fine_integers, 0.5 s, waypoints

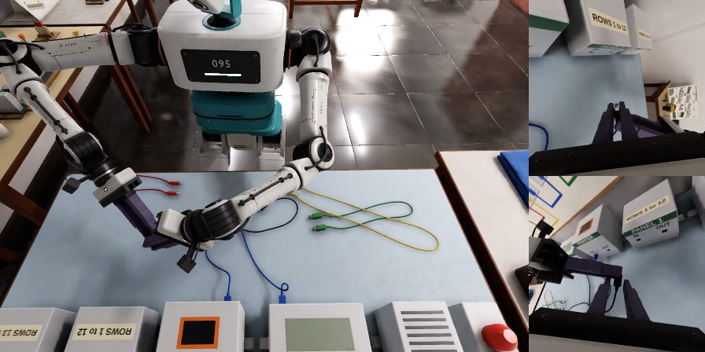R 528 -150 901, 50 56 -66, 2 -77 -64, 30. L 557 -143 900, 0 -77 -64, 0 -64 77, 13. Base. Camera 781 160 1544, -57 -5 -82, -7 100 -1
52770,-15042,90055,-23689,2104,-6491,2982,55676,-14286,89985,22704,-11,22,1281,0,0,0

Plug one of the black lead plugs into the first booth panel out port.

52761,-15094,90048,-23693,2105,-6498,69,55675,-14293,89988,22701,-8,19,0,0,0,0
